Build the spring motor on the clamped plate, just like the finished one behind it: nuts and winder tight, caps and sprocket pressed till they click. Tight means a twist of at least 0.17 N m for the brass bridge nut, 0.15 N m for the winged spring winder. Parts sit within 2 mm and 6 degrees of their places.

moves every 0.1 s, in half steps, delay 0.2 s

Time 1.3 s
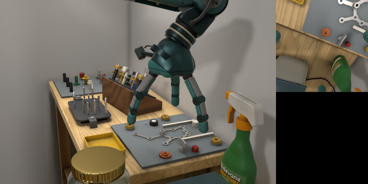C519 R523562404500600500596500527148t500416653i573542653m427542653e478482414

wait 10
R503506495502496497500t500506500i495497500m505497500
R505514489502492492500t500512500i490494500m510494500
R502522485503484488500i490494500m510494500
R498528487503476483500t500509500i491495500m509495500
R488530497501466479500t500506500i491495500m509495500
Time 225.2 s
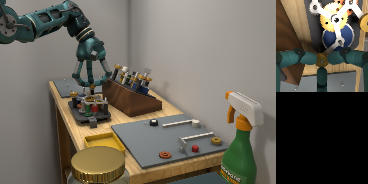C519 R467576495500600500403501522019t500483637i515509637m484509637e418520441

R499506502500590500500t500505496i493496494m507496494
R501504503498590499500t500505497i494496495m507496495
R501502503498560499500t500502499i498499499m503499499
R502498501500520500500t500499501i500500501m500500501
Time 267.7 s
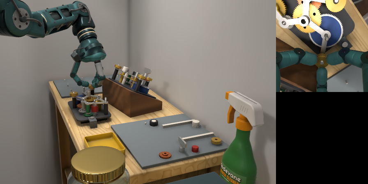C519 R467577495501600500435500576019t500482636i515509637m484509636e423517450

Rt500499500i501500500m499500500
Rt500498500i501501500m499501500
Rt500497500i502501500m498501500
Rt500497500i503501500m497502500
R500500500m498501500
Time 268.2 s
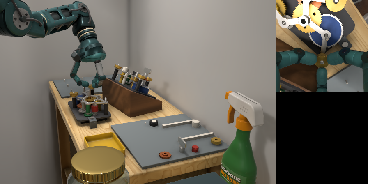C519 R467577495501600500436500577021t500481636i516509636m484509636e423517451

hold
Ri501501500
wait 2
R500498500
R500496500500494500500
R500496500500464500500
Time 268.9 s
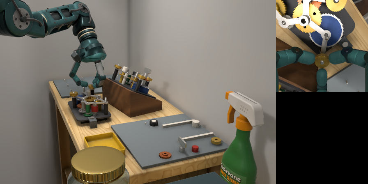C519 R467577495501600500436500577026t500479636i518511636m482511636e423517451

R500498500500430500500
R498500499500410500500
R498500499498412499500t500503500i498499500m502499500
R500502500498444499500t500505500i496498500m504498500
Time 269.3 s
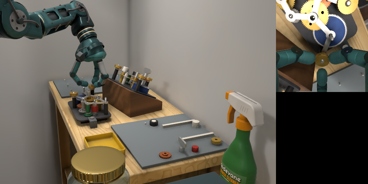C519 R467576495500600500419500559026t500479636i519511636m482511636e421518447

hold
Rt500504500i496498500m504497500
R500502500502500501500t500499500i496497500m501500500
Rt500504497i493496495m507496495
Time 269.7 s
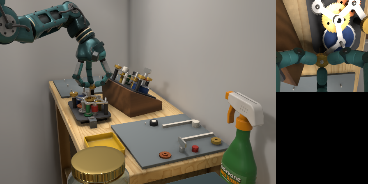C519 R467577495500600499402501521020t500482636i516509636m484509637e418520441

Rt500509493i486492489m514492489
Rt500514489i481489483m519489483
R500502500500504500500t500512491i484490486m517490486
R500502500500520500500t500513491i482490485m519489485
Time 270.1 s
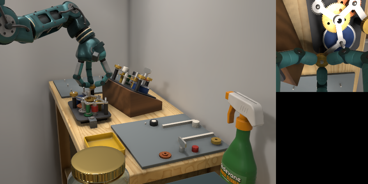C519 R467577495500600500402500520019t500482636i515509637m484509637e418520441

R500502500500536500500t500514490i481489484m519489484
R500502500500546500500
R500502500500548500500
R500502500500548500500
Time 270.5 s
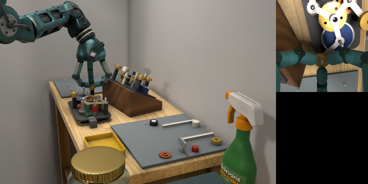C519 R467577495500600500405500532019t500482636i515509637m484509637e419520443

R500502500500548500500
R500502500500548500500
R500502500500546500500
R500500500499530502500
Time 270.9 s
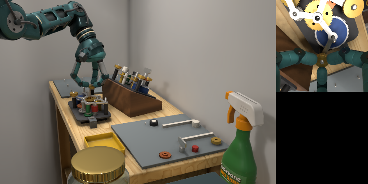C519 R467577495501600500421500561019t500482636i515509637m484509637e421518447

R500500500499514502500
hold
hold
Rt500511493i485492489m515491489
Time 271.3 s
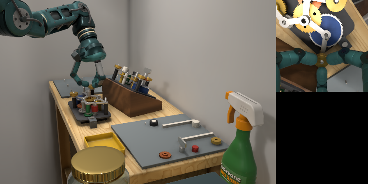C519 R467577495500600500435500576018t500482636i515509637m485509637e423517451

Rt500504498i495497497m506497497
Rt500499500i501500500m499500500
Rt500498500
Rt500497500i502501500m498501500
Rt500497500i503502500m497502500
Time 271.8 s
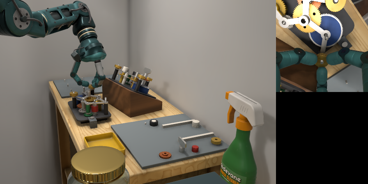C519 R467577495500600500436500576018t500482637i515509637m485509637e423517451

Ri503502500
hold
hold
hold
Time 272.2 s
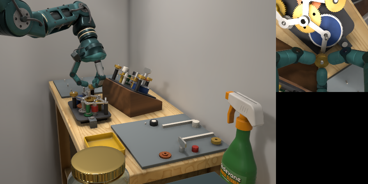C519 R467577495500600500436500577024t500479637i517510637m482510637e423517451

R500498500
R500496500500494500500
R500496500500462500500
R500500500500428500500
R500500500500410500500
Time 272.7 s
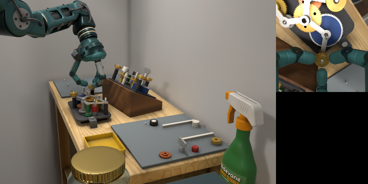C519 R467576495500600500433500574026t500479636i518511637m482511637e423517451

R501500498501414498500t500504500i497498500m503498500
R501502498501444498500t500506500i495497500m505497500
R500504500
Rt500504500i495497500m505497500
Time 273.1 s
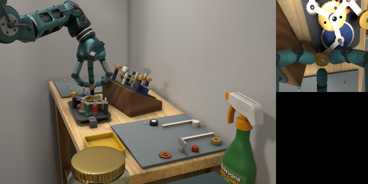C519 R467576495500600500403500525023t500481637i517510637m483510637e419520443

Rt500502498i496498497m504498497
Rt500507494i489493491m511494491
Rt500513490i482490485m518490485
Rt500514489i480488483m520489483
R500502500500504500500
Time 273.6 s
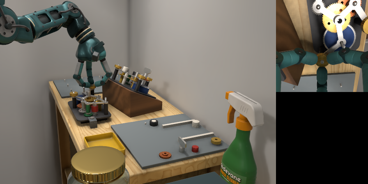C519 R467576495501600500402500521019t500483637i515509637m484509637e418520441

R500502500500518500500
R500502500500536500500
R500502500500546500500
R500502500500548500500
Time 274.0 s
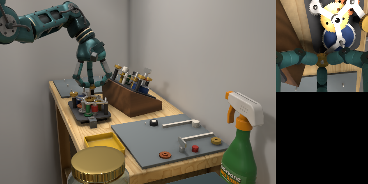C519 R467577495501600500404500528019t500483637i515509637m484509637e418520441

R500502500500548500500
R500502500500548500500
R500502500499550502500
R500502500499548502500
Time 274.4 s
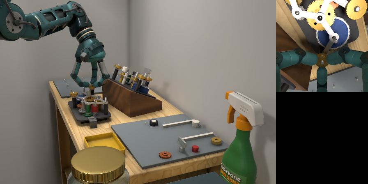C519 R467577495501600500418500557018t500483636i515509637m484509637e420519446

R500502500500532500500
R500500500500514500500
hold
hold
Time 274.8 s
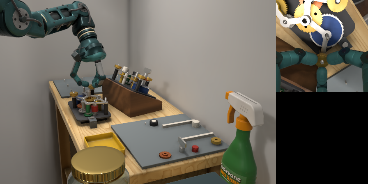C519 R467577495501600500434500576019t500483637i515509637m484509637e423517450

Rt500508495i489494493m511494493
Rt500499500i499500500m501500500
Ri501500500m499500500
R500502500t500498500i502501500m498501500
Rt500497500i503502500m497502500
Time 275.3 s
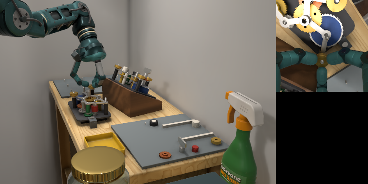C519 R467576495500600500435500576019t500482637i515509637m484509637e423517451

Rt500497500i503502500m497502500
hold
hold
hold
